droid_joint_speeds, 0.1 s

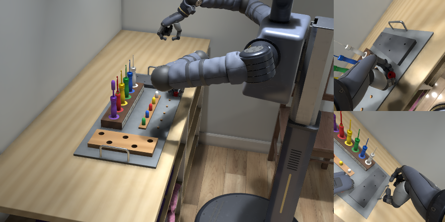R joints 91 56 -80 113 -106 69 -144, 539 -187 227, 0 0 -100, 92 40 0, 11, tips 17 28 106, 18 66 108, 6 44 74, -10 40 66, -21 39 59. L joints 71 7 -97 104 32 -89 91, 450 -86 25, 0 5 -100, -99 17 0, 17, tips 15 -31 124, 24 -64 125, 7 -62 125, -10 -40 65, -22 -39 58. Torso joints 682. Base. Camera -101 1437 854, 32 -81 -50, -92 -39 5

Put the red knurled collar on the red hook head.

[0.02, 0.00, 0.01, 0.00, 0.02, 0.02, 0.00, 0.88, 0.000, 0.000, 0.000, 0.000, 0.000, 0.000, 0.000, 0.000, 0.000, 0.000, 0.000, 0.000, 0.000, 0.000, 0.000, 0.31, 0.06, 0.06, 0.18, 0.31, -0.08, 0.04, 0.98, 0.000, 0.000, 0.000, 0.000, 0.000, 0.000, 0.000, 0.000, 0.000, 0.000, 0.000, -0.012, 0.000, 0.000, 0.000, -0.009, 0.000, 0.000, 0.00]
